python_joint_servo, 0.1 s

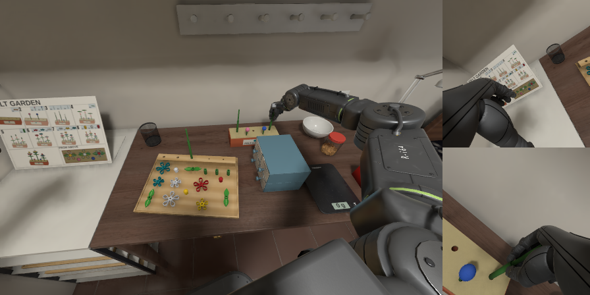R joints 90 59 -106 60 85 -39 24, 641 -495 131, 3 3 -100, 96 -26 2, 0, tips 13 33 104, 20 49 105, 5 42 104, -8 34 50, -17 31 47. L joints 155 77 -133 119 88 -74 40, 459 335 353, 0 0 -100, -100 0 0, 81, tips 13 10 103, 18 -89 104, 3 -90 105, -11 -90 102, -24 -88 86. Torso joints 672. Base. Head -21 46. Camera 129 -29 594, 65 -25 -72, -35 -93 0
right.servo_j([1.569, 1.028, -1.857, 1.051, 1.489, -0.673, 0.415])
right.gripper.move(0.000)
right.move_thumb(0.013, 0.033, 0.104)
right.move_index(0.020, 0.049, 0.105)
right.move_middle(0.005, 0.042, 0.104)
right.move_ring(-0.008, 0.034, 0.050)
right.move_little(-0.017, 0.031, 0.047)
left.servo_j([2.713, 1.352, -2.313, 2.081, 1.536, -1.297, 0.695])
left.gripper.move(0.081)
left.move_thumb(0.013, 0.010, 0.103)
left.move_index(0.018, -0.089, 0.104)
left.move_middle(0.003, -0.090, 0.105)
left.move_ring(-0.011, -0.090, 0.102)
left.move_little(-0.024, -0.088, 0.086)
torso.move(0.672)
base.move(0.000, 0.000, 0.000)
head.move(-0.363, 0.800)

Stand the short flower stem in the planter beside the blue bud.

right.servo_j([1.561, 1.025, -1.857, 1.047, 1.489, -0.665, 0.415])
right.move_thumb(0.014, 0.042, 0.101)
right.move_index(0.019, 0.043, 0.103)
right.move_middle(0.005, 0.041, 0.104)
right.move_ring(-0.008, 0.034, 0.049)
right.move_little(-0.017, 0.032, 0.046)
